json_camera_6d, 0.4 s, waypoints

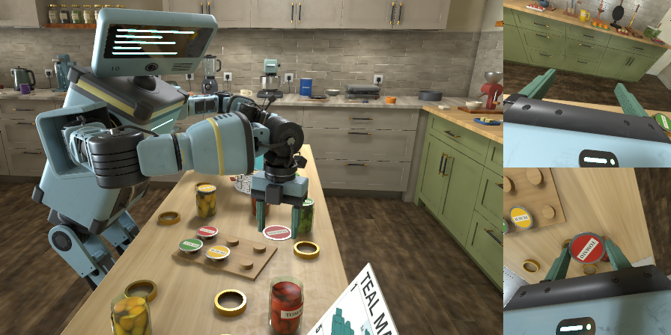R 57 134 776, -1 95 32, 92 13 -36, 65. L 179 -142 1366, 95 31 -5, -15 32 -94, 110. Base. Camera 553, 1 -95 -32
{"right": {"position": [0.057, 0.134, 0.776], "rotation": [0.381, -0.294, 0.877, 0.925, 0.135, -0.356], "gripper": 0.065}, "left": {"position": [0.179, -0.142, 1.366], "rotation": [0.277, -0.895, -0.349, -0.150, 0.318, -0.936], "gripper": 0.110}, "base": [0.000, 0.000, 0.000]}

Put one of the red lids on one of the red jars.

{"right": {"position": [0.083, 0.155, 0.728], "rotation": [0.253, -0.306, 0.918, 0.967, 0.088, -0.237], "gripper": 0.061}, "left": {"position": [0.179, -0.142, 1.366], "rotation": [0.277, -0.895, -0.349, -0.150, 0.318, -0.936], "gripper": 0.110}, "base": [0.000, 0.000, 0.000]}
